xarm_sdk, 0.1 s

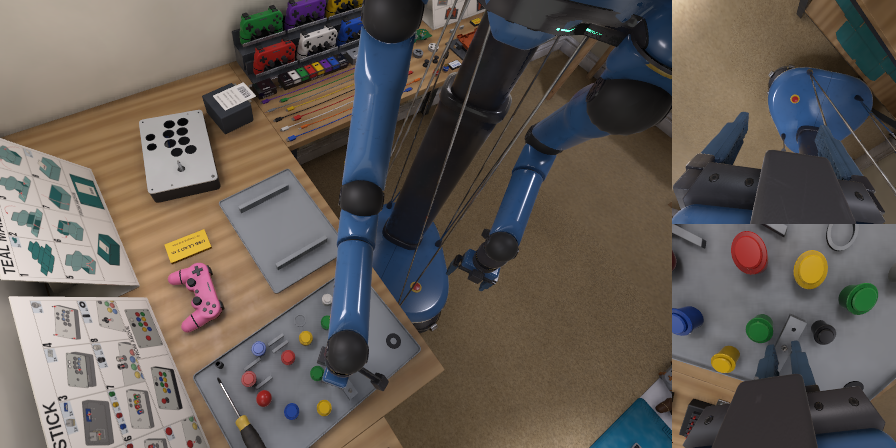R 604 -19 819, 0 -1 -100, -99 -16 0, 21. L 180 217 711, 0 0 -100, 0 -100 0, 94. Base. Camera 739 -33 1734, -45 -15 -88, -45 89 8
right.set_servo_cartesian([604.0, -18.5, 818.9, -180.0, -0.6, -80.8])
right.set_gripper_position(191)
left.set_servo_cartesian([179.7, 216.8, 710.5, 180.0, 0.0, 0.0])
left.set_gripper_position(850)
base.move(0.0, 0.0, 0.0)

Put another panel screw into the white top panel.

right.set_servo_cartesian([604.1, -18.5, 810.6, -179.9, -0.5, -80.8])
left.set_servo_cartesian([179.5, 216.7, 710.8, 180.0, 0.0, 0.0])
base.move(0.0, 0.2, 0.0)
